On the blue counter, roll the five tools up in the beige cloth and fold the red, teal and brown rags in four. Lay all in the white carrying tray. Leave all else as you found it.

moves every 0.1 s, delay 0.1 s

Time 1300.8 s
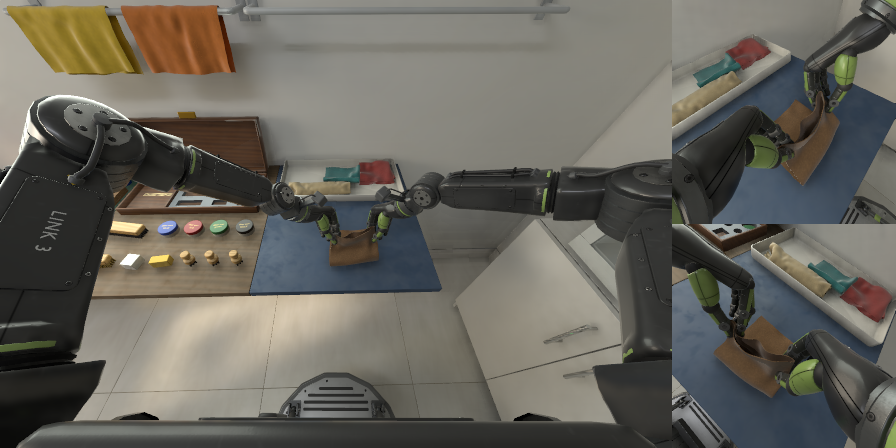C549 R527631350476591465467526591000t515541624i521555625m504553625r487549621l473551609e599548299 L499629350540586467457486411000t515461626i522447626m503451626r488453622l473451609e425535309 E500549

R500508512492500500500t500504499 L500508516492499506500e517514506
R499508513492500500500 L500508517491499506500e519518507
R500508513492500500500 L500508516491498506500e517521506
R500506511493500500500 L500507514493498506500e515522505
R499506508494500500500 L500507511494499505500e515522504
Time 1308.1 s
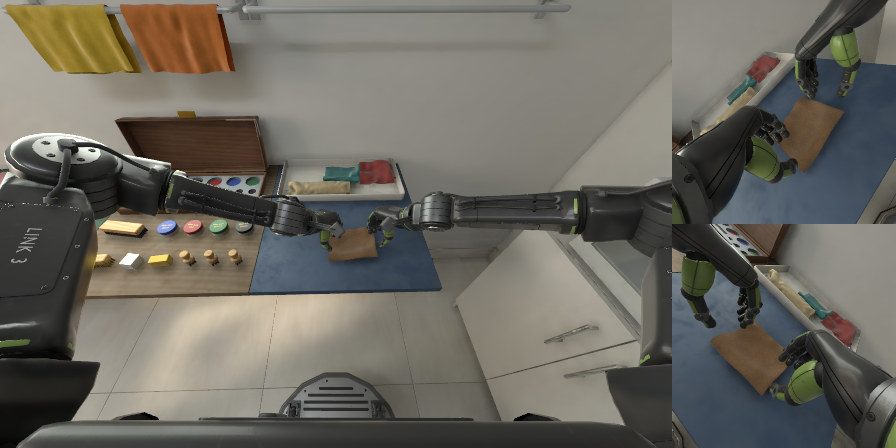C549 R529630349483598496460496591037t515521625i521572625m504573625r487573621l473576609e606550293 L497628346518598497460504408036t515479624i521428626m504428625r488427621l473424609e414545306 E500549

R499508491 L500508491t500500501
R499510493 L500510492
R499513495 L499512494
R499515496 L499514496
R499515497 L499514497
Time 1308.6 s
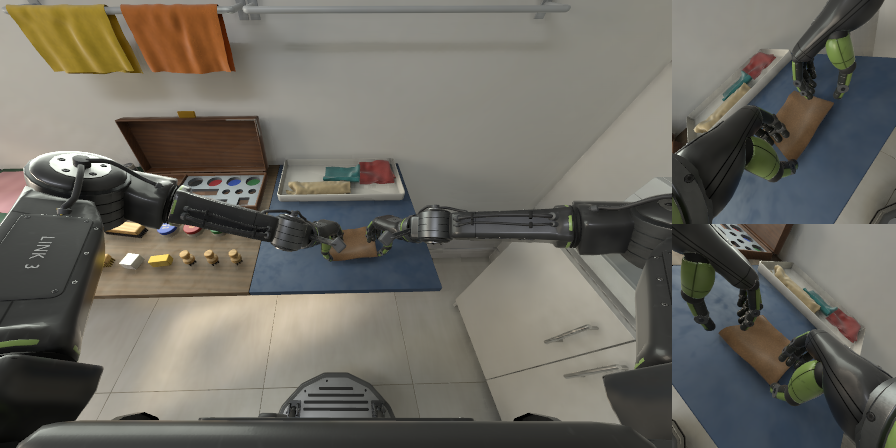C549 R528635345483598497460496591036t515521625i521572625m504573625r487573621l473575609e607555292 L497634342518598497460505408037t515479625i521428626m504427626r488427621l473425609e413551306 E500549

R499513497 L500513497
R500509498 L500509498
R500506499 L500506499e503503501
R500505499 L500505499
R499504499 L499504499
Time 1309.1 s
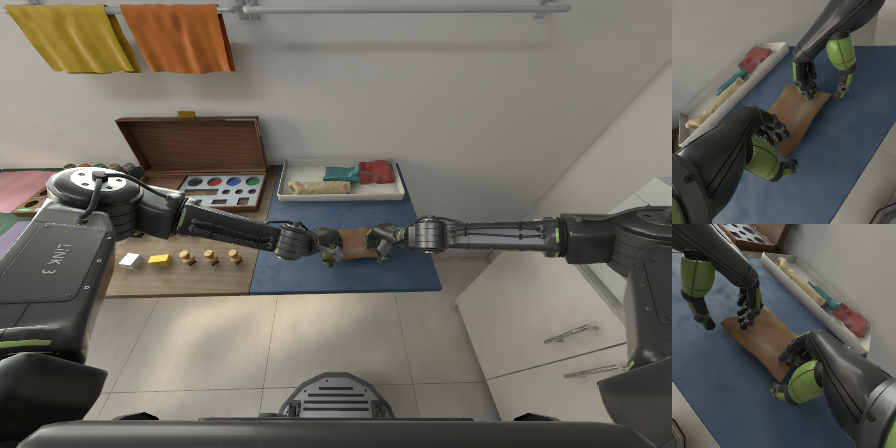C549 R528642344483598497460496591036t515521625i521572625m504573625r487573621l473575609e607561292 L497641341518598497460505408037t515479625i521428626m504427626r488427621l473425609e414556307 E500549

R499504499 L499504499
hold
hold
R500501499500500500500 L499502498
Rt500502499r500496500l500496500 Lt500498500i500501500m500501501r500501500l500501500
Rt500507499i500498500m500499500r500494500l500495500 L499501499r500502500
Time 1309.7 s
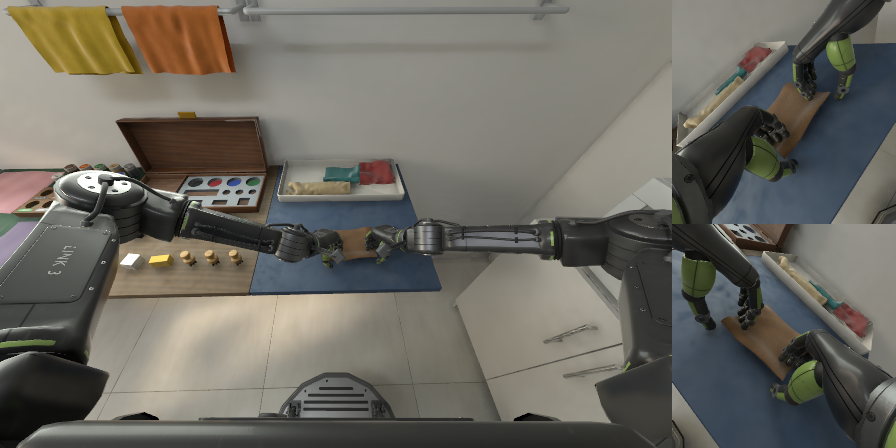C549 R528644344483598498460495591036t515521625i521572625m504572625r487573621l473575609e607562292 L497642342518598498460506408036t515479625i521428626m504428625r488427621l473425609e414558307 E500549

R499500500500500500500t500503500i500497501m500497501r500498500l500498500 L500501499i500502499m500500501r500504500l500504500
Rt500503500i500499500m500499500r500498500l500498500 L500500500500500501500t500494499i500505499m500501500r500507500l500507500
R499500500501500500500i500497500m500497500 L500500500t500498500i500501500r500504500l500505500
R499500500t500503499m500499500r500496500l500496500 L500500500501500500500t500495499i500502500m500501500r500504500l500504500
R499500501t500507498i500495499m500499500 L500500501t500497500i500504500m500504500r500501500l500501500
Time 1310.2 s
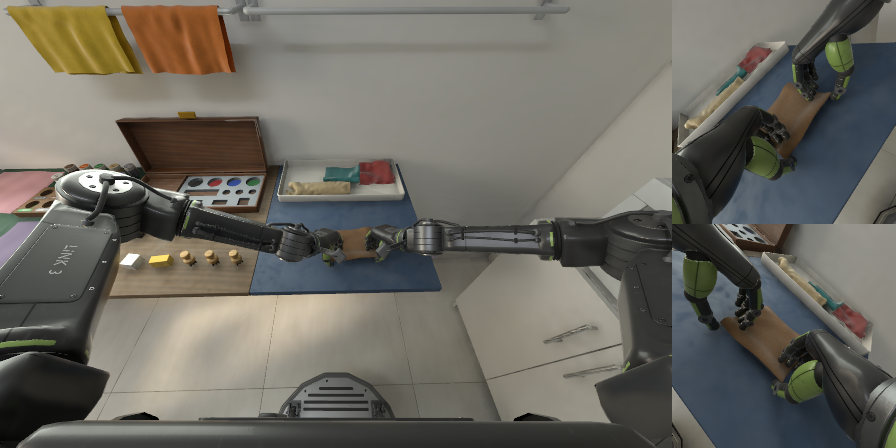C549 R528644345483598499460494591029t515526624i521570625m504570625r487568621l473570609e607563292 L497642342517598498460506408029t515474624i521431625m504430625r488433621l473431609e414558307 E500549

R498500501501500500500t500502501i500496500m500496501 L500500501
R498500501t500501501i500496500r500497500l500497500 L501500501501500500500t500496500i500504500m500504501r500502500l500502500
R498499501501500500500t500501501i500497501m500497501 L501500501502500500500t500497500i500503500m500504501
R499500501502500500500i500499500m500500501r500496500l500496500 L501500501t500496500i500504500m500504500r500504500l500504500
R499500501t500508498i500496499m500499500r500496500l500496500 L500500501501500500500t499500500i500501500m500499500r500505500l500505500
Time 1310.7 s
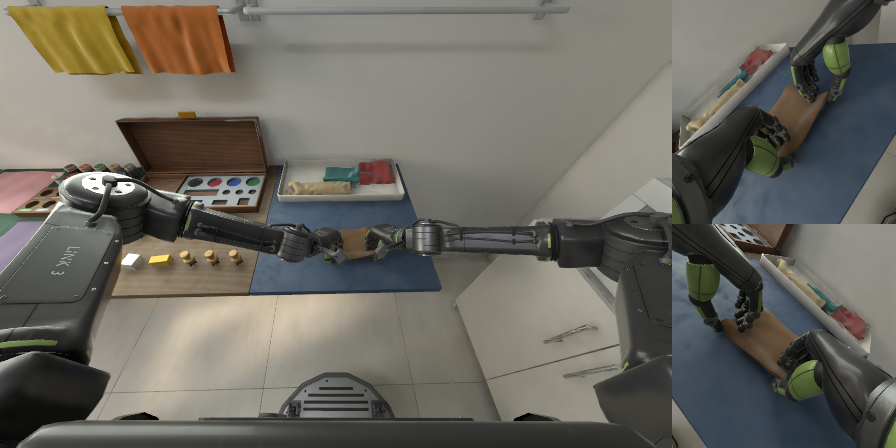C549 R527644346482598500460493591019t515530624i521564625m504564625r487563621l473565609e606563292 L498642343517598501460508409019t515469624i521436625m504436625r488436621l473434609e414559307 E500549

R499500501502500500500t501513496i500493498m500497499r500496500l500496500 L500500501502500500500t500495499i500502500m500501500r500505500l500505500
R498500502502500500500t501513496i500493498 L500500501502500500500t500497500i500503500m500504501r500502500l500502500
R498499501502500500500m500497499 L501499501502500500500t500496500i500504500m500503501r500502500l500502500
R499499500502500500500r500499500l500499500 L501499501502500500500i500504500m500504500
R499500500502500500500i499496499r500499500 L500500500502500500500t500497499m500501500r500504500l499504500
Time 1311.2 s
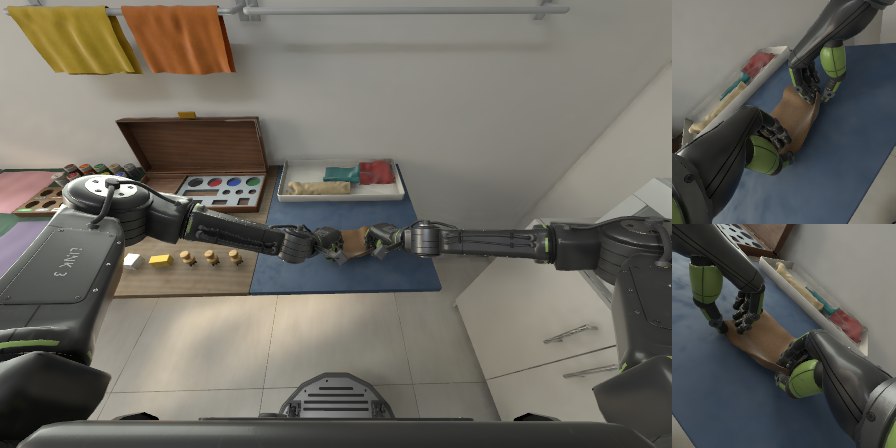C549 R527644347482598504460489591005t516541622i521559624m504561624r487559621l473561609e606565292 L498642344517598504460511409010t515465624i521441625m504440625r488441621l473439609e415560307 E500549

R499499501502500500500t500505499i499495499m500499500 L500500500502500499500t500491497i500504498m500502499r500504500l499505500
R499499500502500500500r500499500l500499500 Lt501486495i500507497m500503498r500504500l500504500
Rt500506498m500498500r500499500 L500499500501500500500m500503499
Ri500494498r500498500l499498500
Rt500507498m500498500 L500499499
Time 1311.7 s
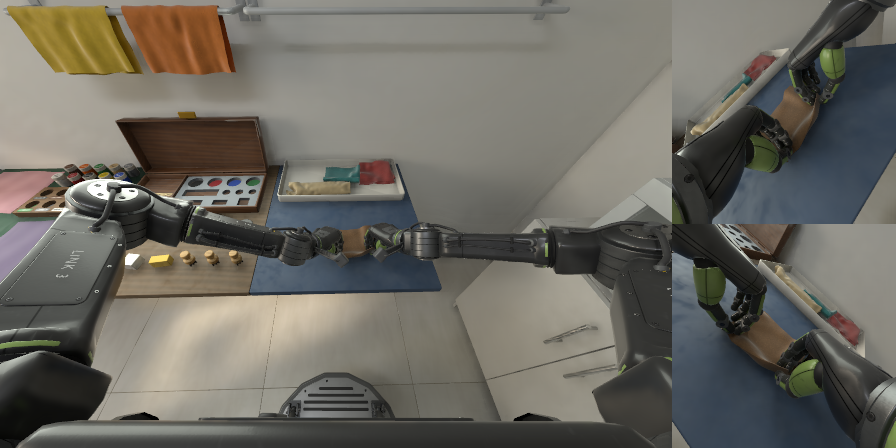C549 R527644348482598507460486590004t516541622i520559625m504560624r487557621l473559609e607567291 L499642345518598507460513409000t516457622i521446624m504443624r488446621l473445609e414561307 E500549

Li499503499
Rl500499500
R499499500i500493498m500498499r500499500
L500498499
Rt500507497l500499500
hold
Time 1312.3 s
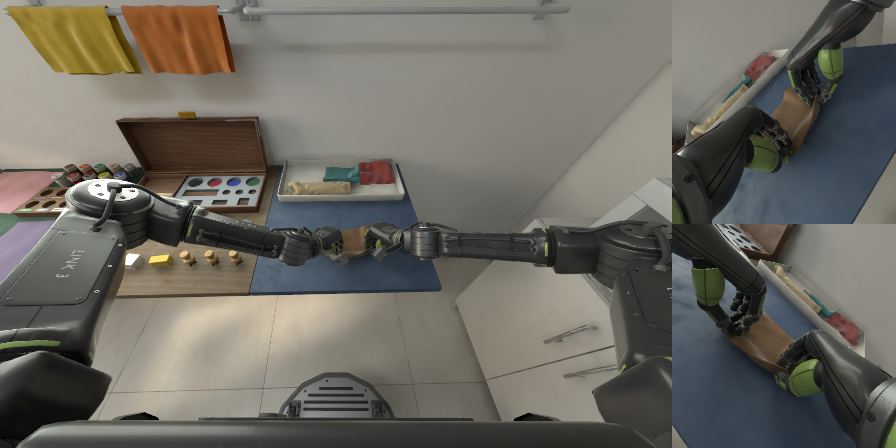C549 R527644348482598507460486590003t516541622i521559625m504559624r487555621l472557609e606567291 L499642345517598507460514409000t516456621i520446624m504444624r488447621l473445609e414561306 E500549

hold
Rm500498500
hold
hold
Rm500498499
hold
L500500500
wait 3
L499499499498500500500
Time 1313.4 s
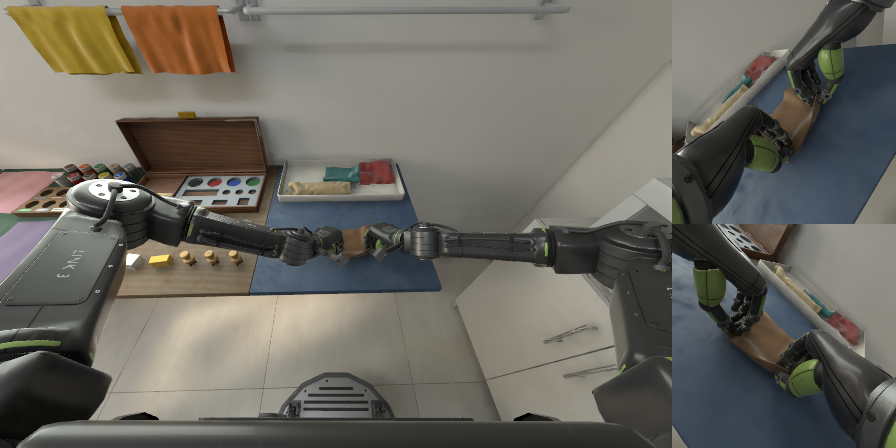C549 R527644348482598507460486590003t516541622i521559625m504558624r487555621l472556609e606567291 L499642345517598507460514409000t516456621i520446624m504444624r488447621l473445609e415561307 E500549

L498499498496500500500
L498499498494500500500t500498500i500502500m500499500r500498500l500498500
L498499497493500500500t500507502i500496501m500496501r500494500l500494500
L498499497494500500500t500512503i501493501m500494501r500491500
L498499497496500500500t500513502i501491501m500493501r500491500l500491500e503490502
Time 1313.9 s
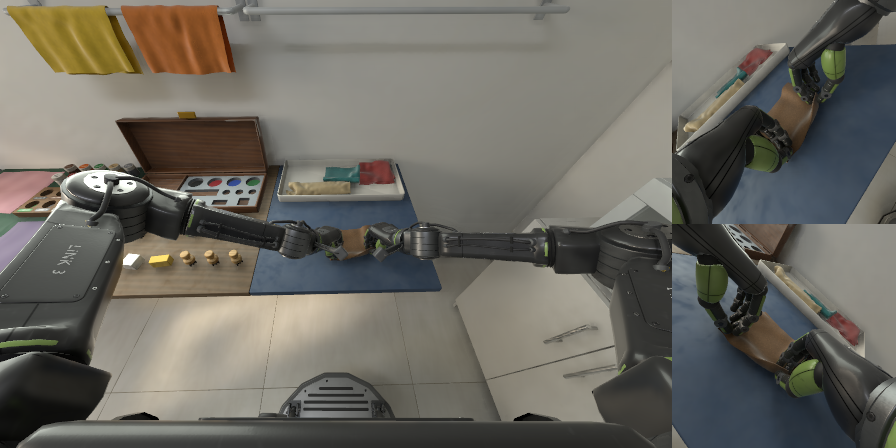C549 R527644348482598507460486590003t516541622i521559625m504558624r487555621l472556609e606567291 L498642344518598498460505409002t515459623i521444625m504441625r488443621l473441609e415558307 E500549

L498499497497500500500t500510501i500492501m500492501r500492500l500493500
L498500496t500506500i500495500m500492500l500493500
R500499499 L498500496499500500500t500506500i500495500m499490501r500494500l500494500
L498500496t500505500i500495500m499491501r500495500l500495500
Lt500505500i500495500m499491501r500496500l500496500
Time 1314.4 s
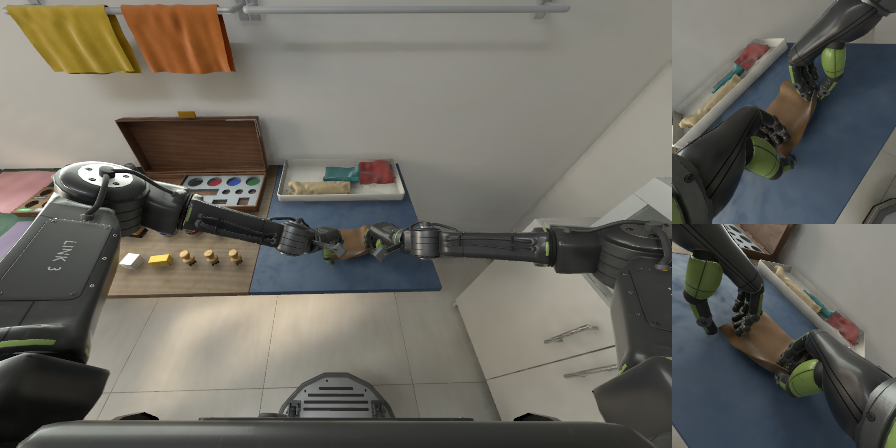C549 R527643348482598507460486590003t516541622i521559625m504558624r487555621l472556609e607566291 L498641342518598494460501408027t515473624i521433625m504431625r488432621l473430609e416555308 E500549

L499500498m500493501r500497500l500497500
L499501497501500500500
L500501497503500500500t500501500i500499500
L500502498505500500500t500501500
L500502498507500500500m500499501
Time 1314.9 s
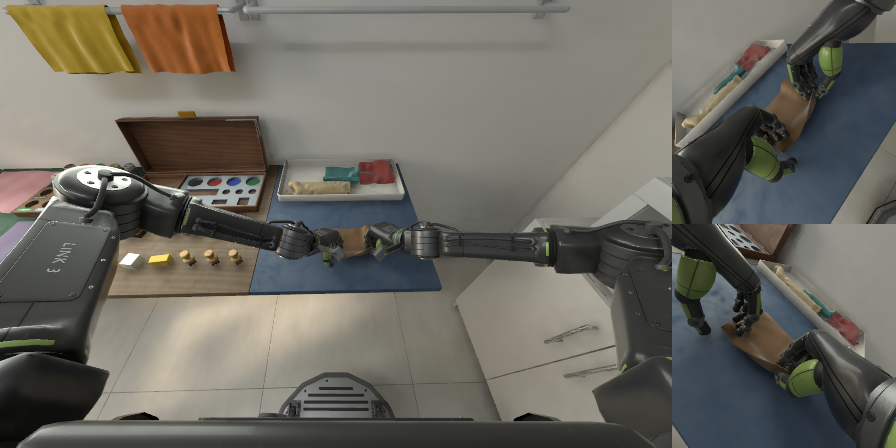C549 R527643348482598507460486590003t516541622i521559625m504558624r487555621l472556609e607566291 L498642342517598497460504408036t515477624i521429625m504425625r488428621l473426609e415556307 E500549

L500502497507500500500
L500502498505500500500m500500501
L499501499503500500500m500501501
hold
L500502499m500501500
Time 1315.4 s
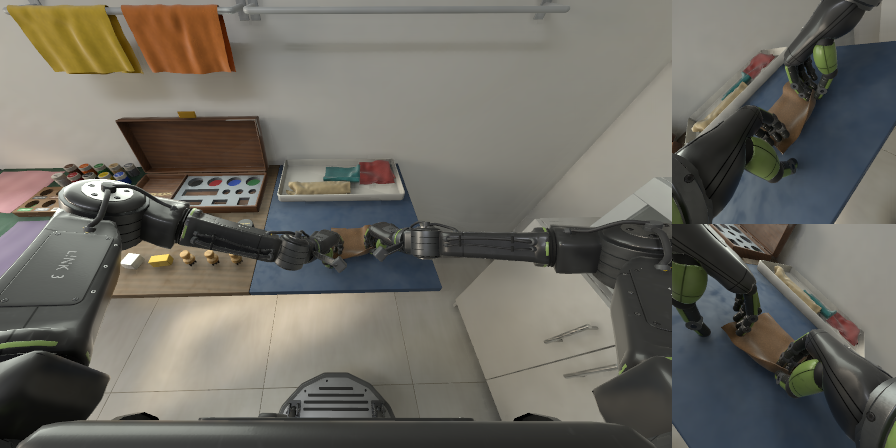C549 R527643348482598507460486590003t516541622i521559625m504558624r487555621l472556609e607566291 L498642342517598506460513409036t515478624i521428625m504426626r488428621l473426609e413561306 E500549

Lm500501500
Lt500500501m500502500
R499498499501500500500 L500501499502500499500t500500501
R500496499e501496500 L500501499504500499500
R500494499502500501500 L500501498505500500500m500501500
R500493500503500502500 L500500499506500500500
R500493499503500502500 L501500499507500500500
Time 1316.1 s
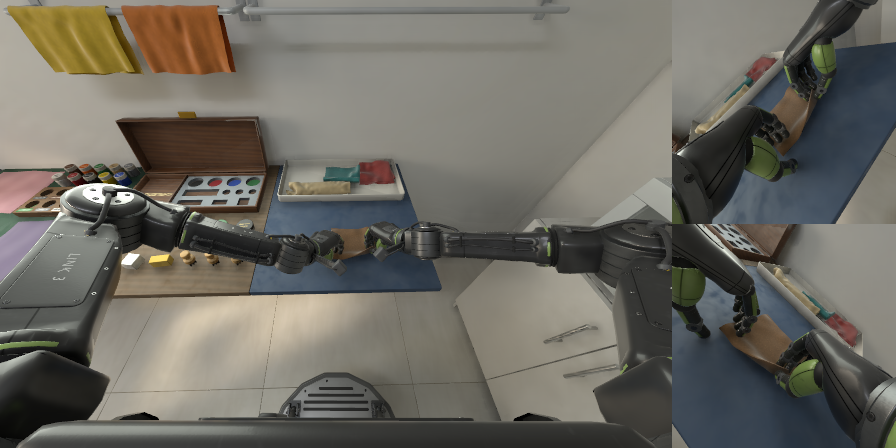C549 R527642348482598509460484590002t516541622i521559625m504558624r487555621l472556609e607566291 L498642341517598510460517410036t515479625i521428625m504428626r488428621l473426609e412563306 E500549

R500493499503500502500 L501500499507500500500t500499500
R500493500503500501500 L501500498507500499500e501508499
R500493500503499501500 L501499498507499499500
R499494499 L501499499506500500500
R499496499501500501500 L501499499504500500500
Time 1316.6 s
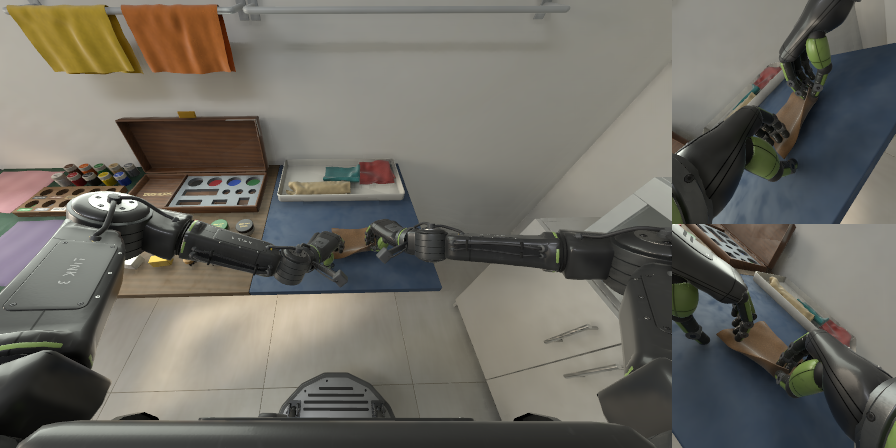C549 R527639348479597514460478589002t516541622i521559625m504558624r487555621l472556609e609567289 L498641341517596522460527412035t515478625i521428625m504429626r488428621l473426609e412566305 E500549

R500497500501500501500 Lt500499499
hold
L500499499501500499500
L500499499t500501500
hold
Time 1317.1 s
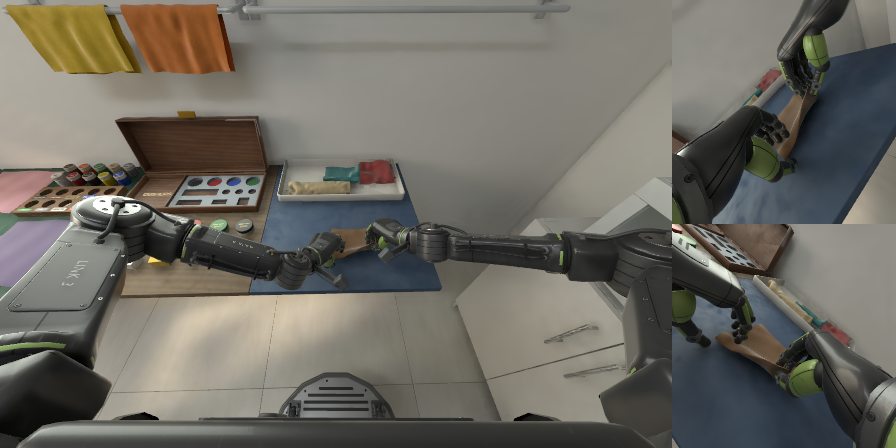C549 R527638348478596515460477589002t516541622i521559625m504558624r487555621l472556609e610567288 L498641341518595525460530413034t515477624i521428625m504429626r488428621l473426609e412568304 E500549

hold
R499499499
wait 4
Lt500501501
hold
L501499499
R500497499501500500500 L503500500500499500500t500501500
R500495499502500500500 L505500500500498500500
R500495499502500500500 L507500500500497499500
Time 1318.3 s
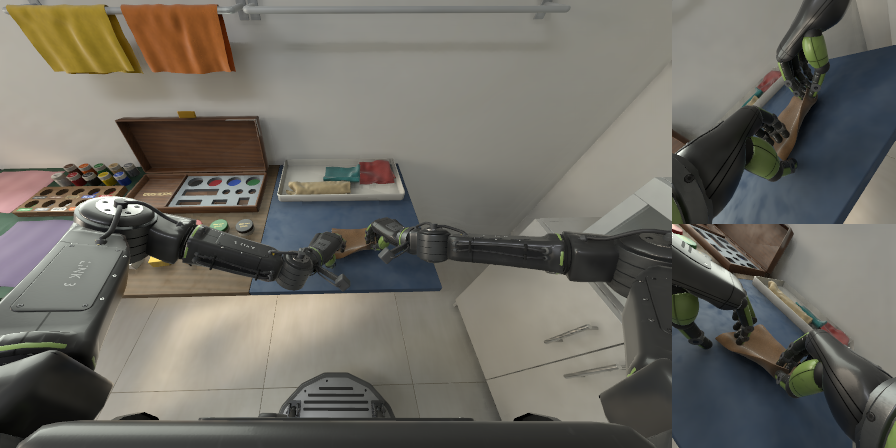C549 R527637348478596516460476588002t516541622i521559625m504558624r487555621l472556609e610567288 L500641342518595526461531413034t514478625i521428625m504429626r488428621l473426609e413568305 E500549

R499495498502500500500 L507500500500497499500t501501500
R499495498 L506500500
R500496499501500500500 L504500500500499500500t501500500i500501500m500501499r500501500l500501500
L502500501t501499500
L501500502t501498500m500501500r500506500l499506500
